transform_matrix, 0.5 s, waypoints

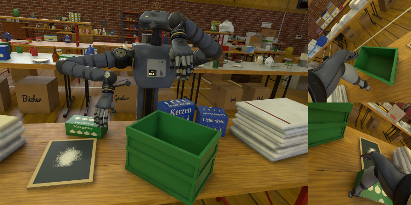R 431 -296 100, 5 13 -99, 92 -40 -1, 96, tips 15 -21 119, 21 114 119, 4 114 121, -12 115 117, -28 112 97. L 610 -41 391, 0 0 -100, -100 0 0, 96, tips 15 12 123, 21 -106 124, 4 -106 125, -13 -107 122, -28 -104 102. Camera 1346 -298 571, -90 22 -37, 21 98 7
right matrix: 0.393 0.918 0.048 0.431 0.909 -0.396 0.127 -0.296 0.136 -0.006 -0.991 0.100; gripper: 0.096; thumb: 0.015 -0.021 0.119; index: 0.021 0.114 0.119; middle: 0.004 0.114 0.121; ring: -0.012 0.115 0.117; little: -0.028 0.112 0.097
left matrix: -0.001 -1.000 -0.002 0.610 -1.000 0.001 0.000 -0.041 0.000 0.002 -1.000 0.391; gripper: 0.096; thumb: 0.015 0.012 0.123; index: 0.021 -0.106 0.124; middle: 0.004 -0.106 0.125; ring: -0.013 -0.107 0.122; little: -0.028 -0.104 0.102

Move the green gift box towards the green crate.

right matrix: 0.325 0.945 0.032 0.376 0.936 -0.326 0.134 -0.409 0.137 -0.013 -0.990 0.101; index: 0.021 0.115 0.119; middle: 0.004 0.115 0.121; ring: -0.012 0.116 0.117; little: -0.028 0.112 0.096
left matrix: -0.001 -1.000 -0.001 0.610 -1.000 0.001 0.000 -0.041 0.000 0.001 -1.000 0.392
